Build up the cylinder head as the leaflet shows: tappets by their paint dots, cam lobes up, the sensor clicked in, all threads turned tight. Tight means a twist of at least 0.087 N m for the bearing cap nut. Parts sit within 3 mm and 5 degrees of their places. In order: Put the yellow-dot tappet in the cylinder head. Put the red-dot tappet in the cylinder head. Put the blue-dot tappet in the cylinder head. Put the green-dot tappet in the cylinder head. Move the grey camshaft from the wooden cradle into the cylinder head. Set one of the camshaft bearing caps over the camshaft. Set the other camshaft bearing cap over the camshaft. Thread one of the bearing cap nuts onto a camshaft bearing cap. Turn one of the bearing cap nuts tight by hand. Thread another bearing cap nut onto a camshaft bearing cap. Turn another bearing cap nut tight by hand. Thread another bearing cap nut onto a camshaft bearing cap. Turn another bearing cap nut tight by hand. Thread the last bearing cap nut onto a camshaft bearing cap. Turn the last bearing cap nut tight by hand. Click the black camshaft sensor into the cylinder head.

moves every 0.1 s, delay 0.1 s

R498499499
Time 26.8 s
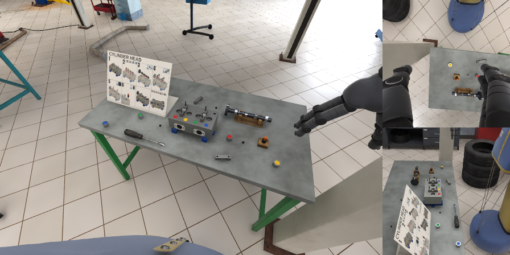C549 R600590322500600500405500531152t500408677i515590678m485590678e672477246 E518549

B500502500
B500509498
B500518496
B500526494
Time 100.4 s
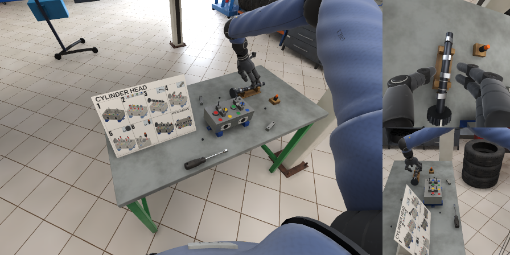C549 R591654479544589509548484414046t500465677i515533678m485533678e589529380 E488549

hold
R498503496
R498509495e499516503
R498514496e502524503
R499517497
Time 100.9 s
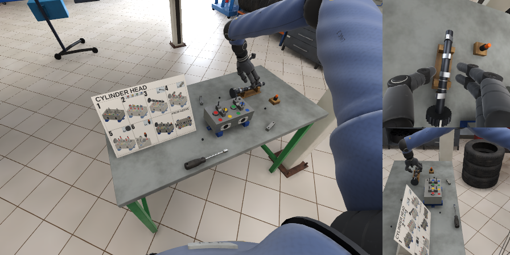C549 R590656478544589509548485414046t500465677i515533678m485533678e590531380 E488549

R499516497
R499513498t500504500i500495500m500496500
R499508498t500505500m500495500
R499505498t500505500i500495500m500495500
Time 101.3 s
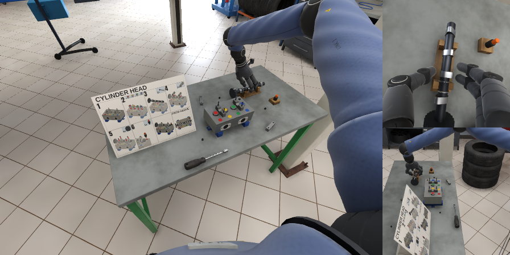C549 R590664478544589508548484414045t500465677i515533678m485533678e591537380 E488549

R499502499t500505500i500495500m500495500
Rt500505500i500495500m500495500
Rt500505500i500495500m500495500
Rt500505500i500495500m500495500
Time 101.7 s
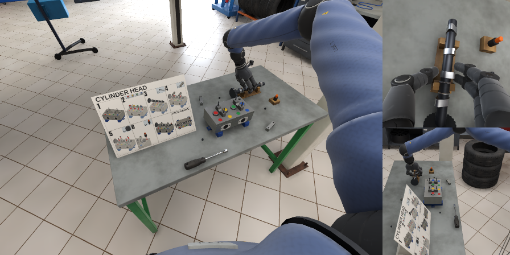C549 R590666478544589509548484414032t500472677i515526678m485527678e590539381 E488549

Rt500505500i500495500m500495500
Rt500505500i500495500m500495500
Rt500501500i500499500m500499500
Rt500511496i500491497m500492497
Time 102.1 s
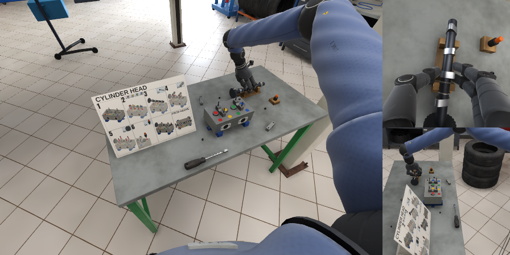C549 R590666478544589509548485414023t500476677i515522679m485522679e590539381 E488549

Rt500522490i500483493m500484493
Rt500530485i500477490m500477490
Rt500528486m500479491
Rt500528487i500477491m500478492
hold
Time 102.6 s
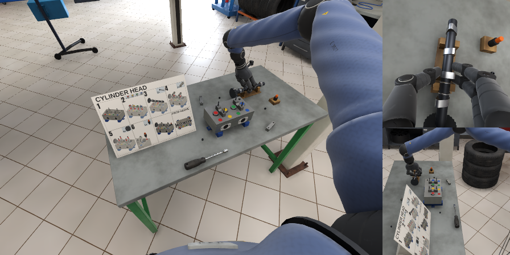C549 R590666478544589509548484414020t500478676i515521678m485520677e590539381 E488549

hold
R499496498
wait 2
R499495498500500501500
R499494498499500502500
R499492498499500502500
R499490498499500502500
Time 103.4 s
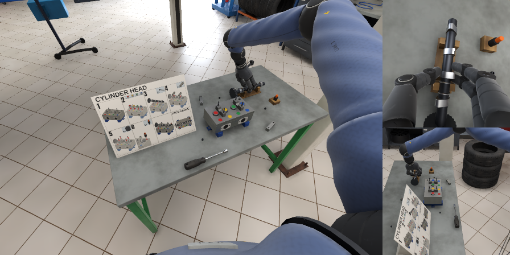C549 R590666477543590508548485414020t500478676i515521678m485520678e591539380 E488549

R499487498499499502500
R500486498499499502500
R500485498500500502500
R498482498
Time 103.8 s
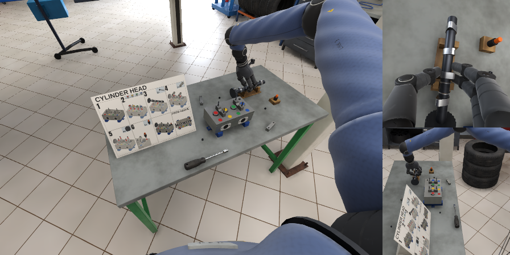C549 R590663477541591507549484414020t500478676i515520678m485520678e592537379 E488549

R498485499499500501500
R497491499499500501500
hold
R499495498
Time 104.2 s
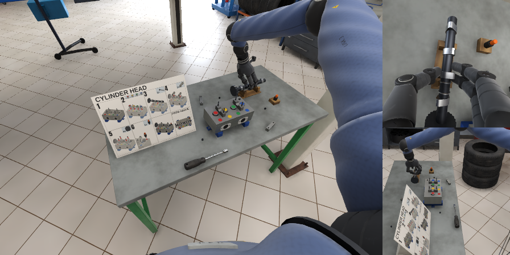C549 R590660477539592507549485414020t500478676i515520678m485521679e593535379 E488549

hold
hold
hold
Rm500478489
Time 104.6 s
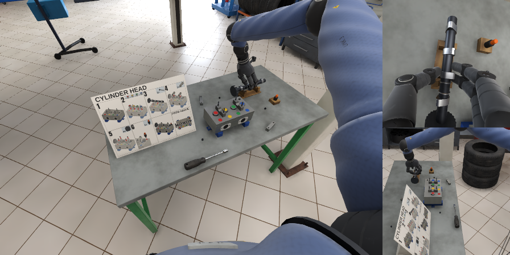C549 R590660477539592507549485414020t500478676i515520678m485521679e593535379 E488549

hold
hold
hold
hold
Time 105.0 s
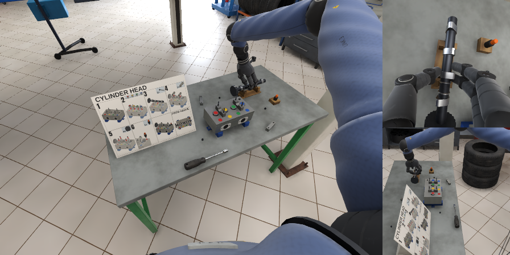C549 R590660477539592507549485414020t500478676i515520678m485520678e593535379 E488549

hold
R499495498
hold
hold
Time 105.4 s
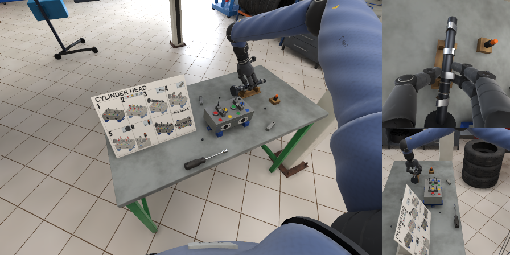C549 R590661477539592507549485414020t500478676i515520678m485520678e593535379 E488549

hold
R497488497
R495482494
R490475486
R484472478
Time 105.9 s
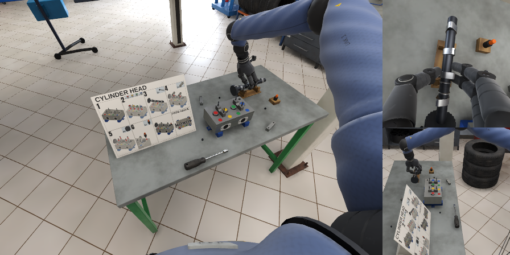C549 R589658476540592507549485414020t500478676i515520678m485520678e594533378 E488549

R478468470
R474466462
R471465459499501501500
R470465459e504477493
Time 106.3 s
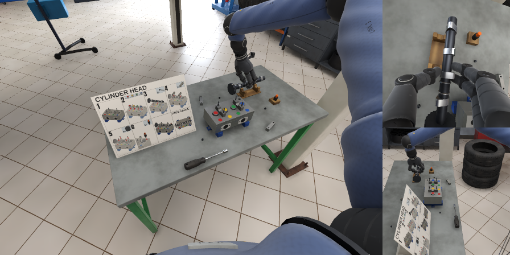C549 R581647465540591507549486414020t500478676i515520678m485520678e601523375 E488549

R470466460i500479492e493468494
R469466459e489466494
R469467458498501500500e487463492
R469471456e488470493
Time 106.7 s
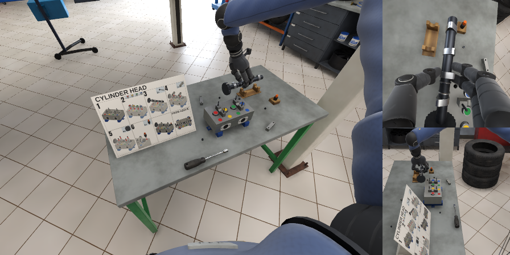C549 R569634448540592508549486414020t500478676i515520678m485520678e602509370 E488549

R468475456498501501500e486471493
R468481455e483473494
R468490455498501501500e484482497
R469500456e487496502
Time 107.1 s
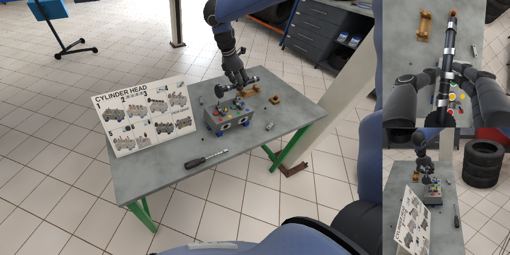C549 R557626430540592507548485414020t500478676i515520678m485520678e598494366 E488549

R473512462e487509508
R478520470499501501500e489514510
R485523480e490518511
R493519489e494517509
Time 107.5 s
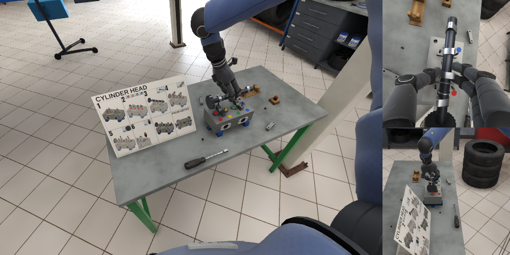C549 R546632414540591506548485413020t500478676i515520678m485520678e593494368 E488549

R497513495e496515507
R498508497e499512505
R498502498e500508503
Re500504501
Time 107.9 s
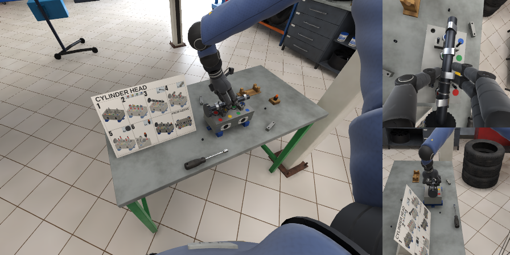C549 R544640412540591505547484413020t500478676i515520678m485520678e591499371 E488549

hold
hold
hold
R499495499
hold
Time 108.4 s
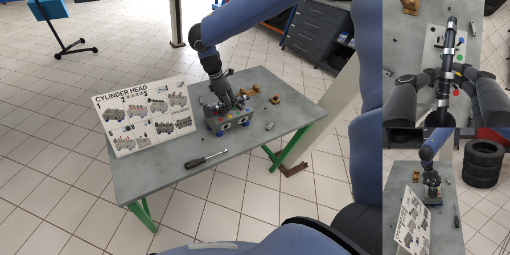C549 R544641412540592505547484413020t500478676i515520678m485520678e591500371 E488549

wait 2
R499495499
R499497499499500500500
R499498500499500499500
R498499499
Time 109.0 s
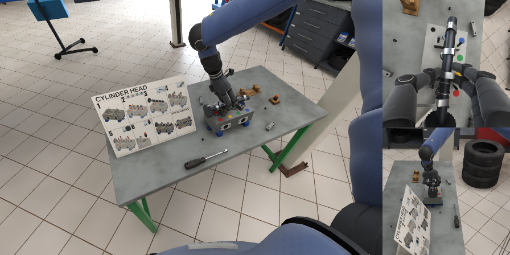C549 R545641412540592505547485413020t500478676i515520678m485520678e591500371 E488549

R498499498
R499499498
R499499499
R498500499
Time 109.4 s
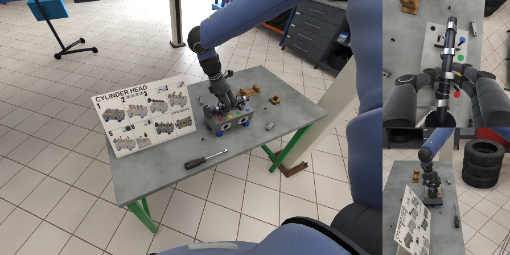C549 R545643412541591505547483413020t500478676i515520678m485520678e590502372 E488549

R498500499
R498499498
R499499498
R499499498
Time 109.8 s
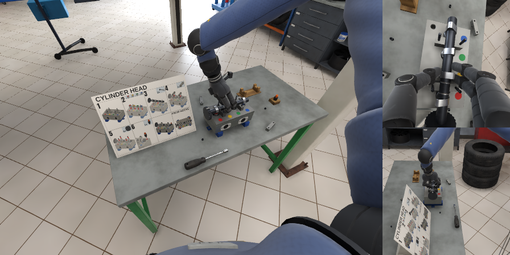C549 R544645412541591505547483413020t500478676i515520678m485520678e589503373 E488549

hold
R499499499
R499495499
hold
hold
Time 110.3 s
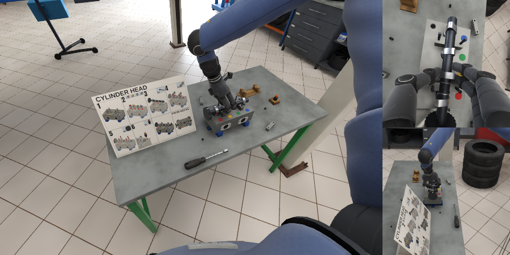C549 R545645412541591505547483413020t500478676i515520678m485520678e589503373 E488549

hold
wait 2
R499499498500500500500t500518493i500487496m500486495
R500499499t500503499i500498499m500497499
Rt500499500i500501500m500501500
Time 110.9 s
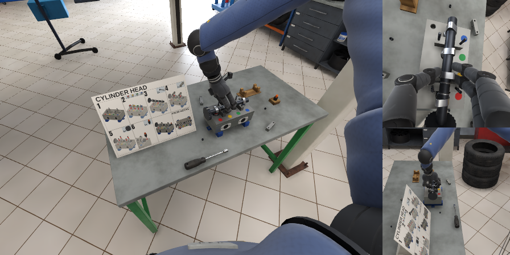C549 R545646412541591505547483413020t500478676i515520678m485520678e589503373 E488549

R500499499t500498500i500502500m500502500
Rt500497500i500503500m500503500
Rt500494500i500506500m500507500
Rt500491500i500509500m500509500
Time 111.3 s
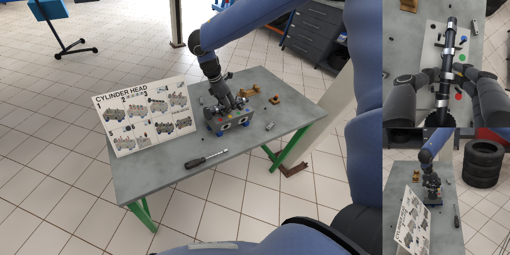C549 R545646412541591505547483413027t500474677i515523678m485523678e590504373 E488549

Rt500494500m500507500
hold
hold
hold
hold
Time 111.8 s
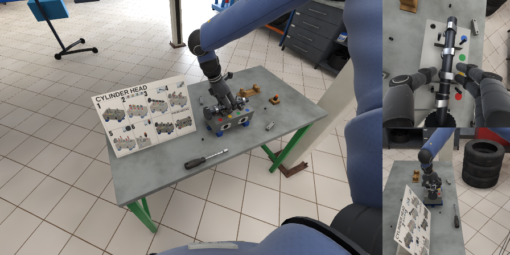C549 R545646412541591505547483414042t500467677i515532678m485531678e590504373 E488549

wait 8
R499499499
hold
hold
hold
R500490499t500493500i500506500m500507500
R502480499t500485500i500515500m500515500
R512470497502504501500t500478500i500522500m500522500
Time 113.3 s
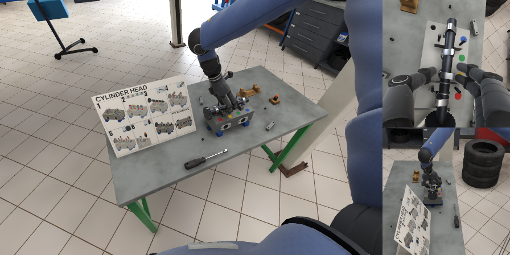C549 R545643412541591505547483414048t500464677i515534678m485534678e590503373 E488549

R524466495503508503500
R539471494505514506500e554488475
R549481493507520508500
R552492493507525509500
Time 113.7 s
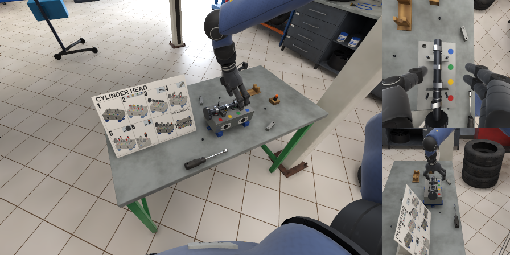C549 R558632411535593505534492406086t500445677i515554678m485553678e606496365 E488549

R550501493506527510500
R548511494506529510500e565525468
R546518494506530510500e560529467
R543526493505531510500e554535469
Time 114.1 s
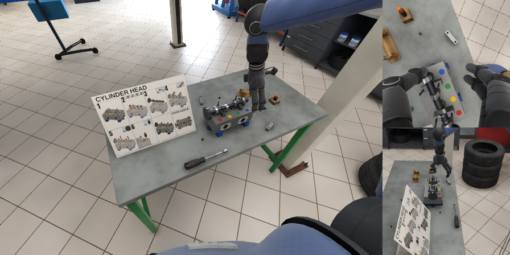C549 R579635409522598502493503400087t500444677i515554678m485554678e635503351 E488549

R540532493504531510500
R538536494503530510500
R537539494501528509500
R536539494500524508500e530533475
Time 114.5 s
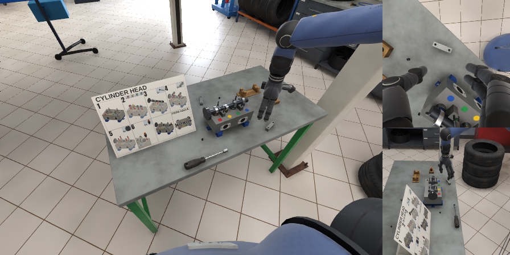C549 R594647407509600500454504411087t500444677i515554678m485554678e657518338 E488549

R533538494500520506500
R523530496501513504500e517527485
R512522497e511526492
R505511498e505517497
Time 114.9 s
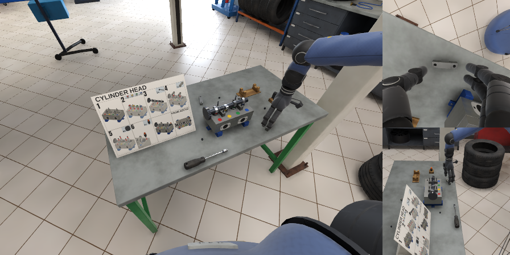C549 R608665406499600498429498429087t500444677i515554678m485554678e667531329 E488549

R501503499
hold
R499498498500500500500
R499498498
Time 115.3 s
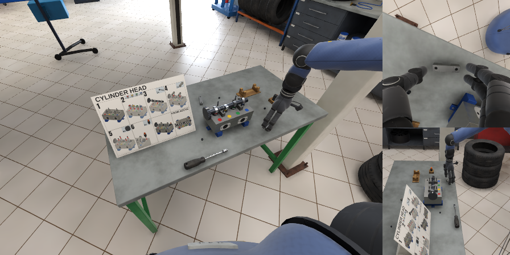C549 R609667406499600499430498429087t500444677i515554678m485554678e669535328 E488549

hold
hold
R499502500
R500506500t500504500i500496500m500496500e500510502
R500509499t500512500i500488500m500488500e501513501
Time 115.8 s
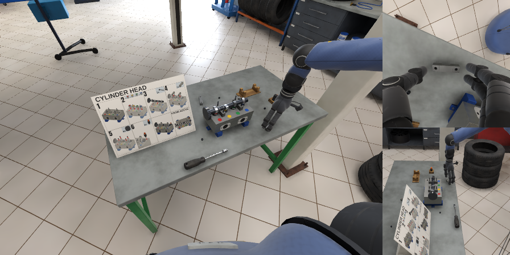C549 R608668406498600498429498429087t500444677i515554678m485554678e668535328 E488549

R500510499i500488500e501513501
R499508499t500512500i500488500m500488500e501512501
R499506499t500502500i500499500m500499500e501510501
Rt500506499i500497500m500496499e500507501
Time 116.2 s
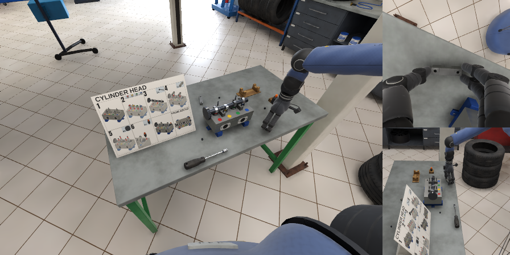C549 R609672406498600498430498429067t500455677i515544678m485544678e669540328 E488549

Rt500511498i500493499m500492499
Rt500514497i500490498m500490498
hold
Rt500515497i500488498m500488498
R499499498
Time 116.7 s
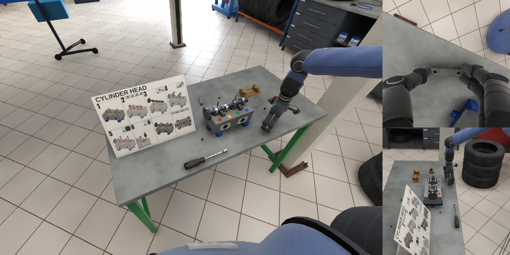C549 R609673406498600498430498429064t500457676i515543678m485543678e669541329 E488549

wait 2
R498491499
R495481500e502500497
R486468503500494500500
R477460507500485500500
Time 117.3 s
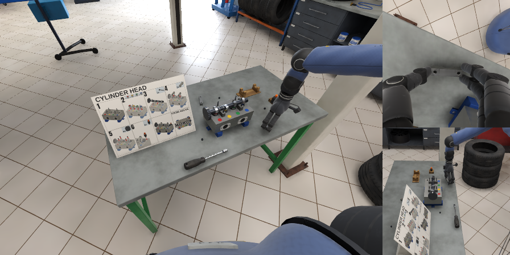C549 R608671406498600499430498429064t500457676i515543678m485543678e669541327 E488549

R469456510500477499500
R464458511500471499500
R464460511500468500500e479478522
R465462510500466500500e478476521
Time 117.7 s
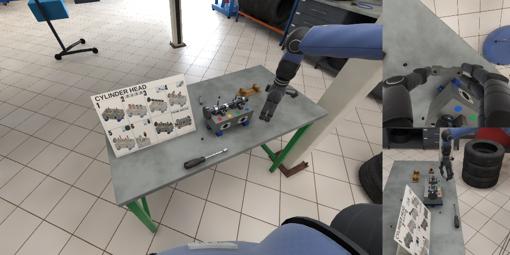C549 R598654409499600499450498414064t500457676i515543678m485543678e664533333 E488549

R465463510500466500500e477478521
R464464511500466500500e474479522
R461466513500468500500e471478523
R458471513500470500500e467480525
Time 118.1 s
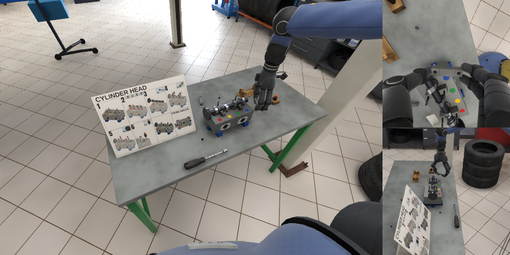C549 R581638414500600499504499400064t500457676i515543678m485543678e655524341 E488549

R459483511499476500500e469486524
R465494510500483500500
R476504506500491500500
R487508503500496500500
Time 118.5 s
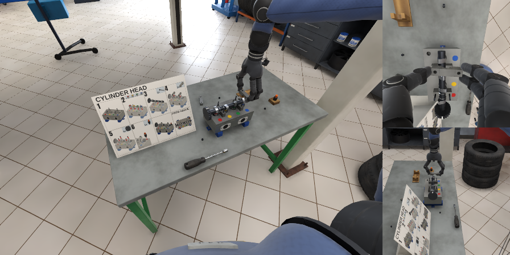C549 R565630420501600498540498408064t500457676i515543678m485543678e642516351 E488549

R494505500
hold
hold
hold
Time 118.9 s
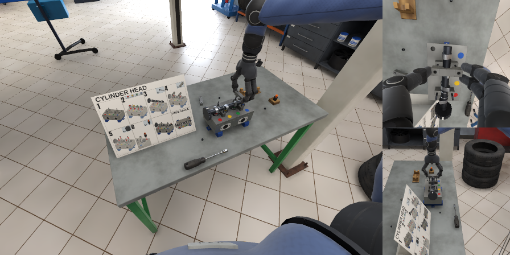C549 R561633421501600498543498410064t500457676i515543678m485543678e639517354 E488549

hold
hold
hold
R500500498501500500500
R500501498
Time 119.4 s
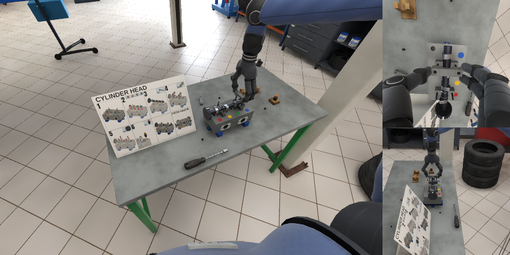C549 R561633421501600498543498410064t500457676i515543678m485543678e639517354 E488549

R499501498
R499502499
R499503499
R499504498
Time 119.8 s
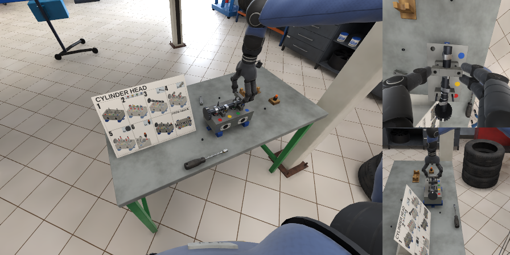C549 R561634421501600499543498410064t500457676i515543678m485543678e639518354 E488549

R499504498
R499504499
R499504499
R499504499
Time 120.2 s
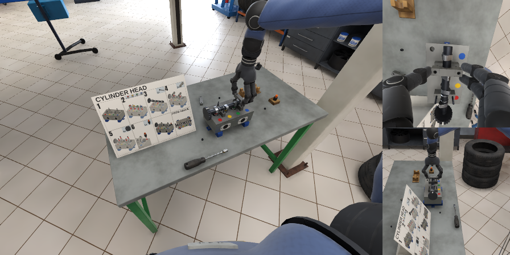C549 R561637421501600499543498410064t500457676i515543678m485543678e639519354 E488549

R499504499
R499503498
R499503498
R500504499
